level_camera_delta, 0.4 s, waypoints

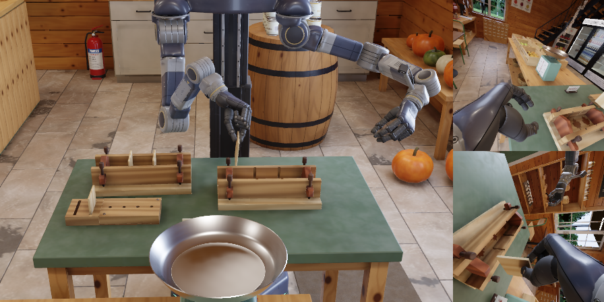R 39 695 1542, 1 77 -64, 100 1 3, 0, tips 15 37 124, 16 54 126, 7 44 66, -10 42 59, -21 41 53. L 454 684 1550, -78 62 -2, -3 -1 100, 31, tips 15 -24 125, 24 -69 125, 6 -70 125, -10 -40 66, -21 -40 59. Base. Camera 895, 0 43 90, 100 0 0

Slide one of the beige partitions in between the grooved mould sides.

R555535514500500500500t501507498i501493497m500500500r500499501l500500500 L500500500500500500501t500500500i500500500m501499500r500500500l500500500 B500500500
